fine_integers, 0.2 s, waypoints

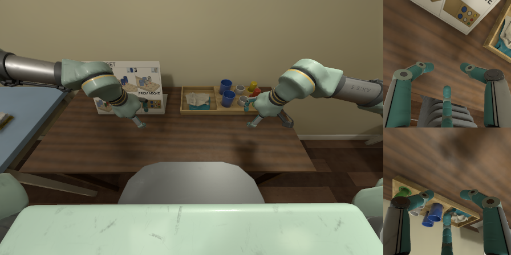R 444 -262 170, 28 6 -96, -4 100 6, 60, tips 0 -38 146, 33 19 147, -33 19 146. L 445 217 169, 28 -6 -96, 80 -54 27, 60, tips 0 38 146, 33 -19 147, -33 -19 147. Base. Head 0 55. Camera 96 0 595, 57 0 -82, -1 -100 0
44351,-26175,17012,-405,28518,879,5967,0,-3794,14649,3270,1876,14668,-3285,1882,14641,44471,21740,16895,25817,13897,3285,6000,0,3781,14631,3282,-1919,14682,-3311,-1900,14667,0,0,0,-53,9664

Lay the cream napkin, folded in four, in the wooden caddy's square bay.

44128,-26606,17102,-410,28626,780,6013,0,-3803,14646,3337,1902,14659,-3299,1881,14635,44215,22204,17000,25876,13970,3154,6013,0,3790,14629,3295,-1917,14675,-3326,-1891,14658,-2,-13,1,-46,9663
